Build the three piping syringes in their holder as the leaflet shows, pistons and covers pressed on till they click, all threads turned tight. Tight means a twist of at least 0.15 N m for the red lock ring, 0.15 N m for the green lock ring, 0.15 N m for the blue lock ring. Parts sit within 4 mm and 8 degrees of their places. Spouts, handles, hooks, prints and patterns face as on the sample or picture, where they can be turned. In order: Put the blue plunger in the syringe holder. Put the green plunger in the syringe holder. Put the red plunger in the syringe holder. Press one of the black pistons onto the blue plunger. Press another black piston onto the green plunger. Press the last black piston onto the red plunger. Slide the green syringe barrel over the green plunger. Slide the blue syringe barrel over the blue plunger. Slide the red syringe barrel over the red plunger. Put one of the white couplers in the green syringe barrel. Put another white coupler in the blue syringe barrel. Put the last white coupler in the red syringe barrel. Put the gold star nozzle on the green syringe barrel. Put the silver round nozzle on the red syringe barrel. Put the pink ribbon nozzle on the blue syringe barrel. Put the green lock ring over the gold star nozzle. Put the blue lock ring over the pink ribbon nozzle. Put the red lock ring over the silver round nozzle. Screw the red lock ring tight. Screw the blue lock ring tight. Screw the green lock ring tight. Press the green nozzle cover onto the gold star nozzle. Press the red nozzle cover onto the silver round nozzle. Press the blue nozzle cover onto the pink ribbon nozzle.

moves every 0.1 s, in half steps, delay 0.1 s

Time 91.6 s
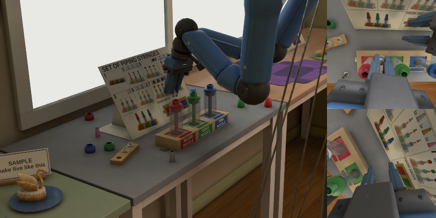C519 R502644702471593479443501582034e595603694 L507631676479595523575501566012e562611605

R500500498 L562490526
L536506514
R500500500
L502502502
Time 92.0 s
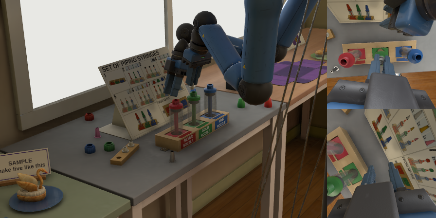C519 R502645702471594480444501583034e595603694 L522629681481595524578500563012e564611604

hold
L500500500
hold
L503504497
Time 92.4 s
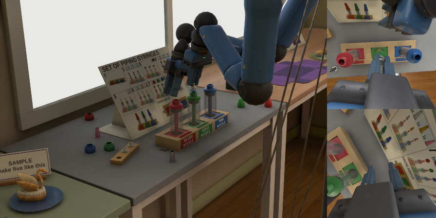C519 R502645702471594480444501583034e595603694 L522629682481595524578500563012e564611604

L503508495
L501512496
L500514498
L500512500
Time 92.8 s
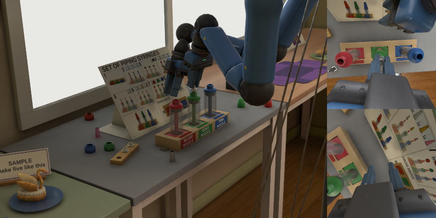C519 R502645702471594480444501583034e595603694 L522632681481595524578500563012e565611602

L500510500
L500508500
L502506500
hold
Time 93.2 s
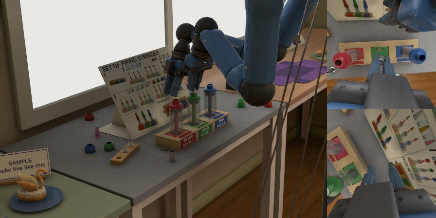C519 R502645702471594480444501583034e595603694 L522633681481595524578500563012e565611602

L500502500
hold
hold
L500502500500500500519
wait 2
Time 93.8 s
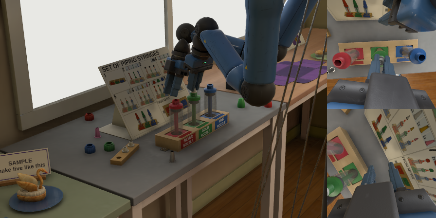C519 R502645702471594480444501583034e595603694 L522633681481595524578500563014e565611602

hold
hold
hold
L500490498
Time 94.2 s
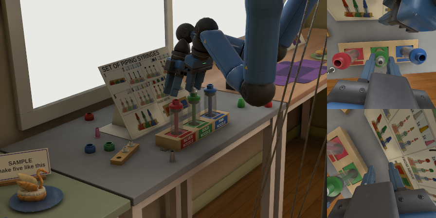C519 R502645702471594480444501583034e595603694 L522634681481595524578500563031e565611602

L498472498
R497502493500500498500 L483464484
R491506484503502495500 L458472460498498498500
R483512467509504488500 L434482436497496497500
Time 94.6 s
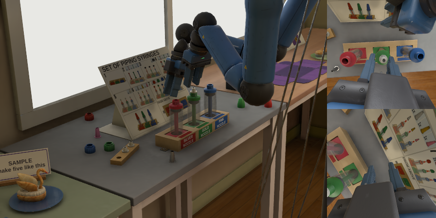C519 R501645701473594481445501583034e594602694 L518627677481595524577499563031e564611603

R473520447513508476500 L415488420497494497500
R467526435519510467500 L409496412498492500500
R466526433522510466500 L407506410496492499500
R472520443518510473500 L411524413493492496500
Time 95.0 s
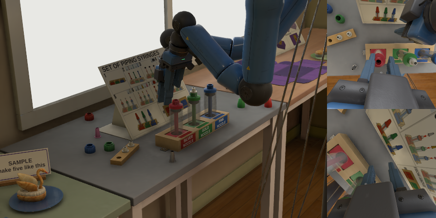C519 R495650690490599493450501586034e583597689 L501626661482596522574499567031e563611603

R482512461509506486500 L419548421488494491500
R492506480503502495500 L438574439488494489500
R497502493 L458598458490492492500
L477596476493494496500
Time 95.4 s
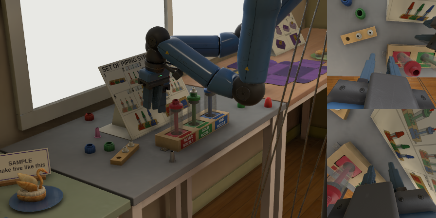C519 R491653682500600500453500588034e571588684 L485639645488598514571499570031e558611604

L490572490496498499500
L499542496
L500518498
hold
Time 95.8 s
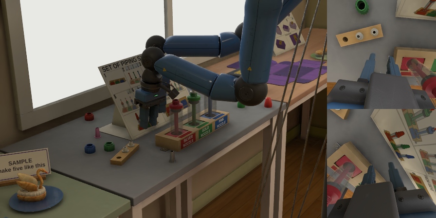C519 R491653682500600500453500588034e571587684 L483653643489599511570499572031e560611603

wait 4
L502498500
hold
hold
hold
B501499504
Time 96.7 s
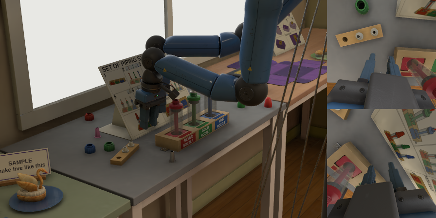C519 R491653682500600500453500588034e571587684 L483653643489599511570500572031e560611603

B506495515
B512490531
R499500504 B518486546
B523483557
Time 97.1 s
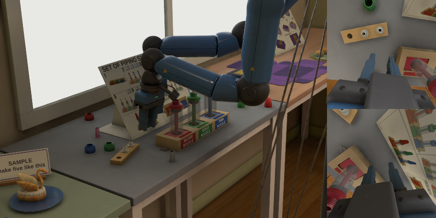C519 R486652676500600500446500584034e565588685 L481652636488599511563500577031e561611604

B527481564
B528481567
B526482565
L500500498 B523483560
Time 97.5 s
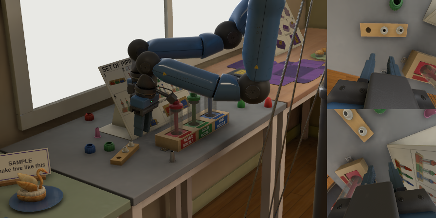C519 R474653665500600500430500571034e550587688 L477653624486599508546500589031e563611607

B520486550
B515489537
B508494521
hold
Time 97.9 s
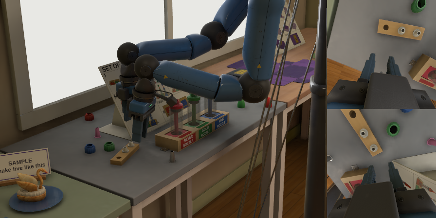C519 R468653655500600500422500562034e541587688 L476653616485599506536500593031e563611609

hold
hold
hold
hold
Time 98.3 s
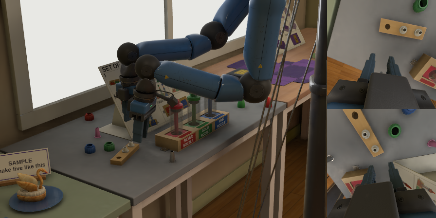C519 R469652655500600500422500563034e541587688 L477652615485599506536500593031e563611609

hold
hold
hold
hold
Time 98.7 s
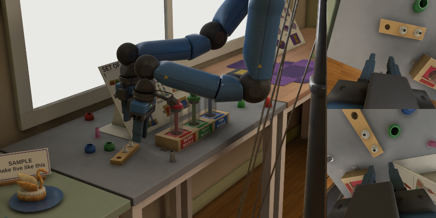C519 R469653655500600500422500563034e541588688 L476653616485599506536500593031e563611609

hold
R499514487492502507500
R493532474485502513500
R490552463474504523500
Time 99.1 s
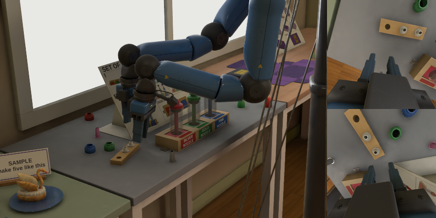C519 R468655653497600496423500563034e542588688 L477653615485599506536500593031e563611609

R487562456465506529500
R492556470473506521500
R497540487487502512466
R499522496
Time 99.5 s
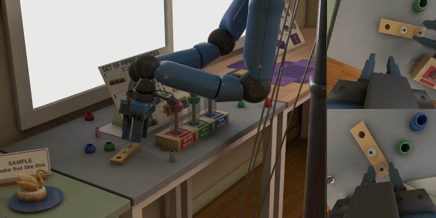C519 R466668646480595477425500566034e549594691 L477652616485599506536500593031e563611609

hold
hold
hold
hold
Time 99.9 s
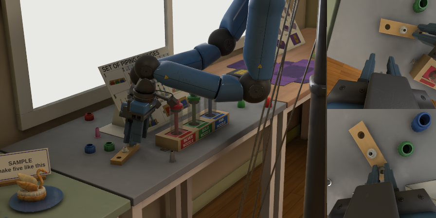C519 R466669646480595477424500566013e549594691 L476653615485599506536500593031e563611609

R502496500
R502480500
R502458500
R505426505
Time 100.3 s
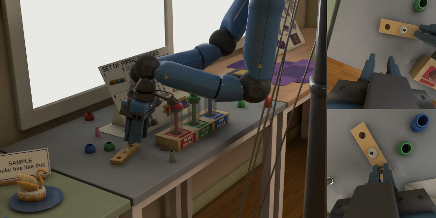C519 R466666646479595477424500566012e550595692 L477653616485599506536500593031e563611609

R515400514 L500500502
R533392526 L493504513500500502500
R551400538 L484510525501500504500
R568418552 L467518548504500509500
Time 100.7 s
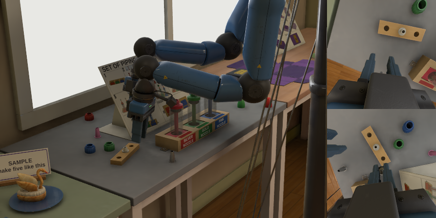C519 R472644650479595477425499566012e555599695 L475653617484599506536500593031e563611609

R580436563 L452528567505500513500
R589454569 L447534572505500515500
R595470572 L452536567507500516500
R598480575 L467534548506502511500
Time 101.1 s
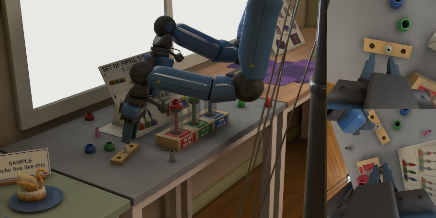C519 R490631664479595477425499566012e569606702 L465660631475596509536500593031e559611611

R598486575 L485528523503502507500
R599490573 L494514507
R601492573 L500502502
R600492575
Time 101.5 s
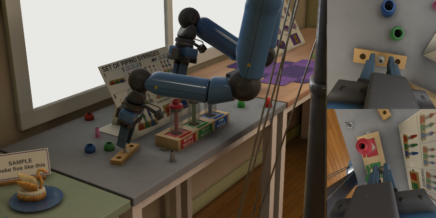C519 R511628680479595477425500566012e588611711 L462665636471595511536500593031e557610612

R596494574
R591498569
R583502561
R558510543
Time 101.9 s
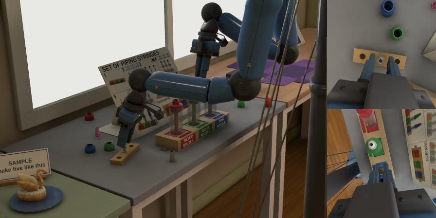C519 R534627698479595477425500566012e616609714 L462665636471595512537500593031e557610612

R532516523
R512512509
hold
hold
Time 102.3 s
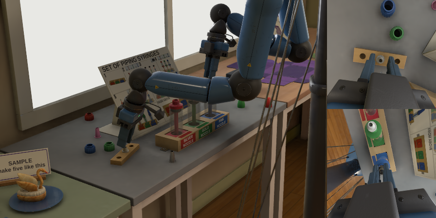C519 R538629701479595477424500566012e622608713 L462665636471595512536500593031e557610612

hold
R500504500 L502508500
R500510498 L502514498500498500500
R501512496 L502516498
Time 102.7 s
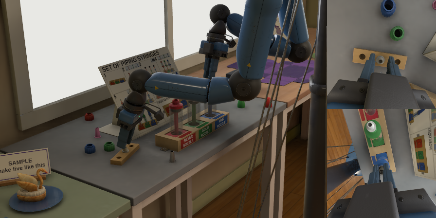C519 R538630701480595477425500566012e622608713 L462666636471595511536500593031e557610612

R500512498 L502516498
R500512500
R500510500 L500502500
R502508500
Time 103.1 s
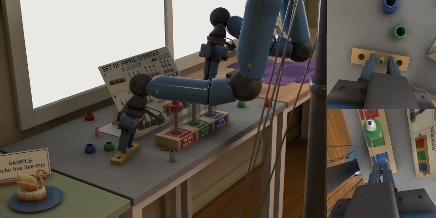C519 R538633700480595477425500566012e624607713 L462669636471595511536500593031e557610612

R500506500
hold
hold
hold
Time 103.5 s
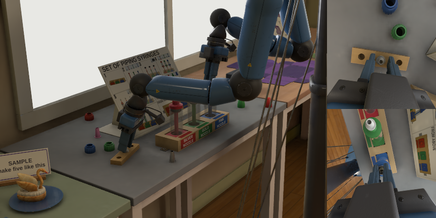C519 R538633700479595477425500566012e624607713 L462669636471595511536500593031e557610612

hold
hold
L498500500
hold
L498500500
hold
hold
R500500500
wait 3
R500500500500500500519 L500500500498500500469
hold
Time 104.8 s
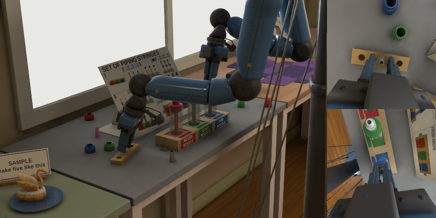C519 R538633700480595477425500566012e624607713 L462669636471595511536500593031e557610612

hold
hold
hold
hold
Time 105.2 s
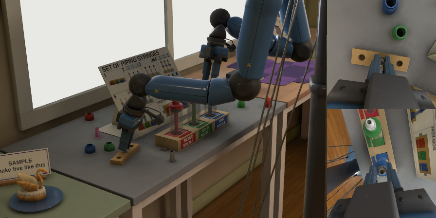C519 R538633700480595477425500566031e624607713 L462669636471595510536501593012e557610612

R500498500 L500498500
R500486502 L500484500
R497470503500500502509 L502464500
R486460526498502508500 L507434506500502500500
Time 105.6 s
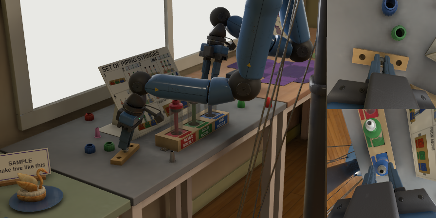C519 R538631700479595477425500566031e623608713 L462666636471595510536501593011e557610612

R471458555499506514500 L516406512500506500500
R455460582500510520500 L536396520500508498500
R445460601499514522500 L557402531500510498500
R439462608500518520500 L574416543500512500500
